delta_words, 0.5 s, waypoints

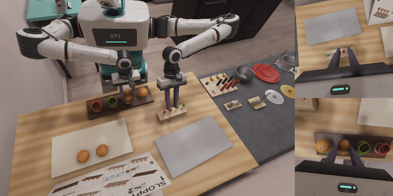R -75 661 447, 0 100 0, -96 0 -27, 47. L 155 614 352, 14 90 -41, -94 0 -33, 29. Base. Camera 736, 4 84 54, 100 -5 0

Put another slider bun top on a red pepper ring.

R down 4 tipright 1 open 23 L right 0 tipaway 0 B500500499
